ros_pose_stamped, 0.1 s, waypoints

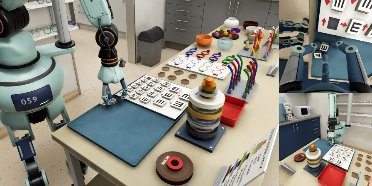R 263 252 24, 0 -1 -100, 100 0 0, 32, tips 0 -24 146, 21 12 146, -21 12 147. Base. Camera 905 -59 485, -70 48 -52, 57 82 -2
pose: {position: {x: 0.2635, y: 0.2519, z: 0.0237}, orientation: {x: 0.706, y: 0.708, z: -0.003, w: 0.003}}
gripper: {position: 0.0318}
thumb: {thumb_x: 0.0000, thumb_y: -0.0235, thumb_z: 0.1463}
index: {index_x: 0.0209, index_y: 0.0116, index_z: 0.1464}
middle: {middle_x: -0.0209, middle_y: 0.0122, middle_z: 0.1467}
base: {forward: 0.0000, left: 0.0000, turn_left: 0.000}

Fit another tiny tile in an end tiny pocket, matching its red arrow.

pose: {position: {x: 0.2635, y: 0.2519, z: 0.0217}, orientation: {x: 0.703, y: 0.712, z: -0.002, w: 0.004}}
gripper: {position: 0.0223}
thumb: {thumb_x: 0.0000, thumb_y: -0.0202, thumb_z: 0.1463}
index: {index_x: 0.0173, index_y: 0.0099, index_z: 0.1464}
middle: {middle_x: -0.0151, middle_y: 0.0088, middle_z: 0.1467}
base: {forward: 0.0003, left: -0.0002, turn_left: 0.000}
